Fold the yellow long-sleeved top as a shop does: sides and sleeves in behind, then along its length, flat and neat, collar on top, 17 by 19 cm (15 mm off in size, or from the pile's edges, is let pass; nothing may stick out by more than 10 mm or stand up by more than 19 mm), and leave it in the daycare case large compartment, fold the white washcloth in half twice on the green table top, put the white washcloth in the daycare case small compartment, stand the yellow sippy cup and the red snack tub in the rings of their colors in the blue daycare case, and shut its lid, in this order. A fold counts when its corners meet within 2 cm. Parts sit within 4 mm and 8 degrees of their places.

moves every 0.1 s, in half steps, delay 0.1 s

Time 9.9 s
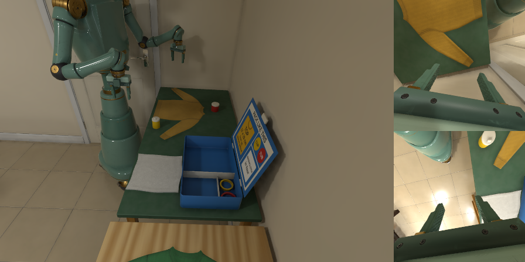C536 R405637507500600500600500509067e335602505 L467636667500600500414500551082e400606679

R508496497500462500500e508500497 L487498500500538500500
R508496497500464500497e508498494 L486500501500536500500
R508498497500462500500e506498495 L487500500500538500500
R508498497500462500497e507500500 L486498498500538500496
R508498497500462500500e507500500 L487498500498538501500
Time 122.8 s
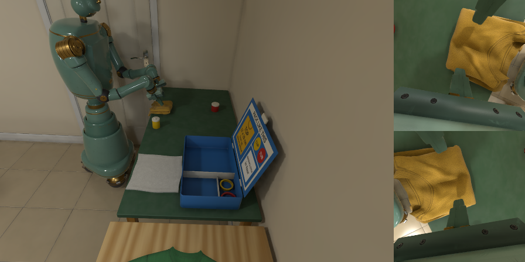C536 R448691592542589518591459491000e358660558 L449691619542589481409541492000e360659657

R541518501500498507500 L542520498499502506500
R533530500501498504500 L534534499499500506500
R522532499500500503500 L523536497
R513524497500500503500 L514528499
R506512501 L506514501500500500500
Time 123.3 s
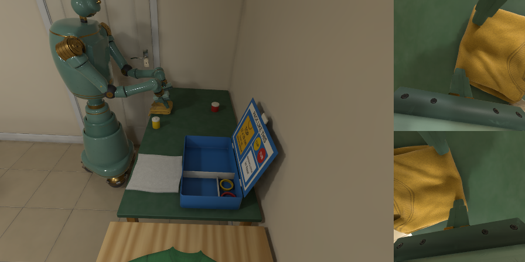C536 R456697592537591519593464492000e366656563 L457698618537591480407537493000e368654653

L501504502
hold
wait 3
L497498500
hold
hold
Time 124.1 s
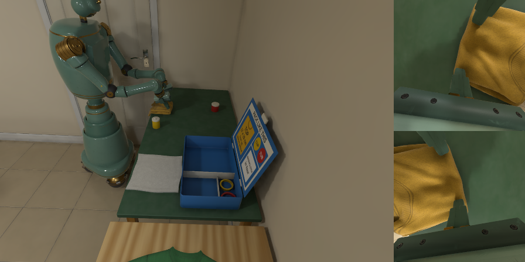C536 R456698592537591519593464492000e366656563 L457699618537591480407537493000e368654653

L498500501
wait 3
R499506498 L497506500
R499512498 L497512500
R497516500 L497516500
R496514501 L497514500
R497510500 L497510500
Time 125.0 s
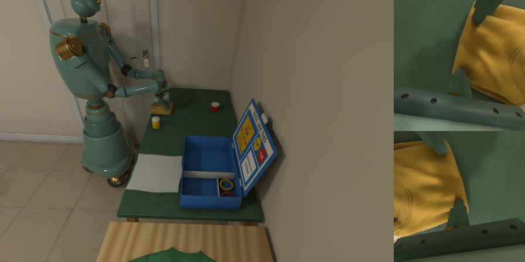C536 R456701592537591519593464492000e365656564 L456702618537591480407536493000e367655653

hold
hold
hold
R500502500 L500502500
R501504502 L500504500
L502506499
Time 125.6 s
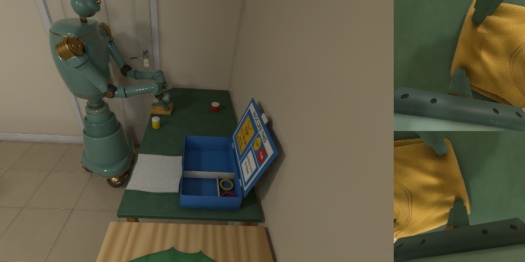C536 R456702592537591519593463492000e365656564 L456702618537591480407537493000e367655652

L502506499
R500504500 L502506499
hold
R501504502 L502504499
R501504502
R501506502 L502506499
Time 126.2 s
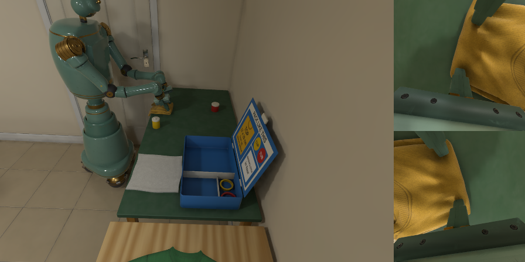C536 R456702592537591519593463492000e365656564 L457703618537591480407537493000e368654652

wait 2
R501506502 L500506500
L502508499
hold
R501506502
hold
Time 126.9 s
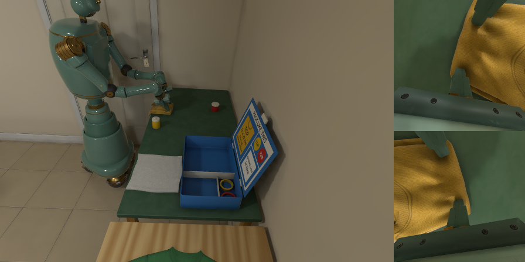C536 R456702592538591519593463492000e365656564 L457704618537591480407537493000e368654652

hold
R500506500
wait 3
R500490500502500499500 L500490500500500500500
R500472500500502497500 L498472501500500497500
R497458500500502497500 L496456501
R490452500501502494510 L490450503501500494510
R483466498499502486507 L482462503502498486507
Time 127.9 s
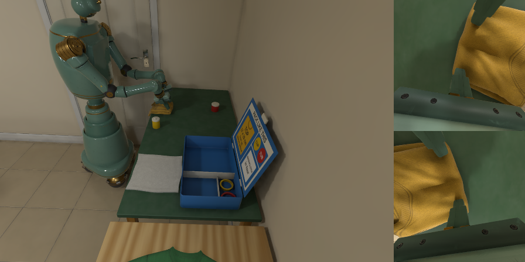C536 R456696592539590519592462491000e364657564 L457697618539590480408538493000e366655653

R475486497497504480506e445526497 L475482504501496479500e447528510
R463496498496504475500e429532486 L461492505501494474500e432536520
R452496499498504474505e421534475 L450494503501494474509e424536528
R440496501498504474500e412532471 L440496503502496473500e419534532
R436498502498506474505e408526472 L434496503502496473509e411528528
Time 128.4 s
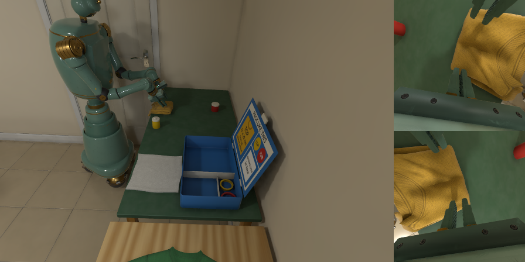C536 R447692591557581516582445488013e346664560 L447693619556581484417555490013e349664658

R434496503498506474500e404518480 L432494504501494474500e407522526
R434496503498504474504e405512482 L432494504501494474504e410516524
R438498502498504474500e408506485 L438498505502496473500
R443502501496504472504e408500492 L444500503502496473504
R449508499496504472500e416494489 L448506505502496473500
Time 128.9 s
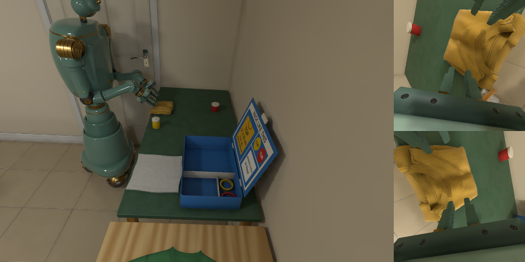C536 R430692591574566511567427486026e322667556 L431692621574566488433573488026e325667663

R450516501498504474503e425492484 L450516503503494475503e423494511
R449524499498504474500e425488494 L450526503503494475500
R450530501496504475503e428484505 L452530504502496473503
R454534500496504475500e440482511 L455532504502496476500e437484493
R460532500499502478500e455484510 L461530502501498479500e456488498
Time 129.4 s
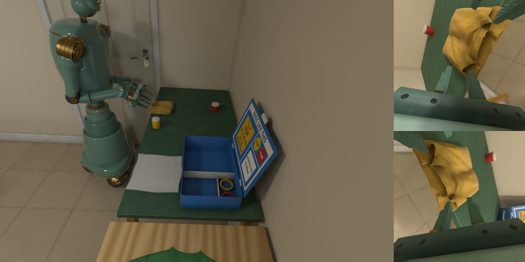C536 R418697591588547506548413486032e303664555 L418697622588547492452587487032e307664663

R476520501e479494496 L476520501e477494503
R490508500499500496500e505504476 L490508500e491498502
R499502498499502498500e515506471 L497502500499498498500e498500501
R495506496499502496503e500500493 L493508500501498494500e497500502
R489508499500502493500e485494517 L488510501e494498505
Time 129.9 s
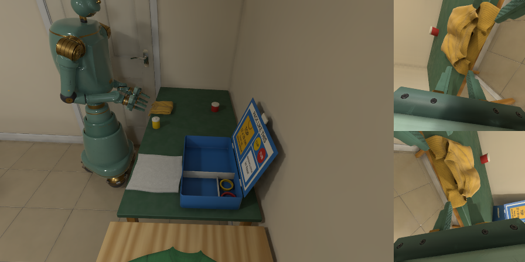C536 R413701591592540505540409486033e302663552 L414701622592540494460591487032e303664664

R488508501e485494517 L491506502499500496500e495498504
Re493498508 Le498500501
hold
hold
hold
